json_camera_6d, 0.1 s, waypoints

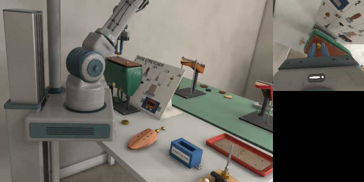R -106 -229 1417, -8 94 32, 97 15 -20, 18. Base. Camera 555, 9 -94 -32
{"arm": {"position": [-0.106, -0.229, 1.417], "rotation": [0.241, -0.298, 0.924, 0.967, 0.149, -0.205], "gripper": 0.018}, "base": [0.000, 0.000, 0.000]}

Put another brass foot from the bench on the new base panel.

{"arm": {"position": [-0.106, -0.224, 1.418], "rotation": [0.254, -0.299, 0.920, 0.964, 0.157, -0.215], "gripper": 0.000}, "base": [0.000, 0.000, 0.000]}
